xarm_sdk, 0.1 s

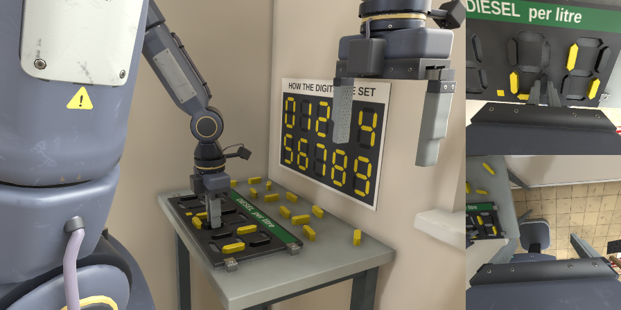R 422 -170 277, 0 0 -100, 0 -100 0, 110. L 371 209 26, 5 -1 -100, -3 -100 0, 13. Base. Camera 102 -439 360, 42 87 -25, 90 -44 0
right.set_servo_cartesian([421.9, -170.0, 277.4, -180.0, 0.1, 0.0])
right.set_gripper_position(850)
left.set_servo_cartesian([371.1, 209.5, 25.8, 179.8, -3.0, -1.5])
left.set_gripper_position(99)
base.move(0.0, 0.0, 0.0)

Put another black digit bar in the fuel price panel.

right.set_servo_cartesian([422.2, -170.0, 277.2, -180.0, 0.1, 0.0])
left.set_servo_cartesian([371.1, 209.5, 22.2, 179.8, -3.0, -1.5])
left.set_gripper_position(215)
base.move(0.0, 0.3, 0.0)
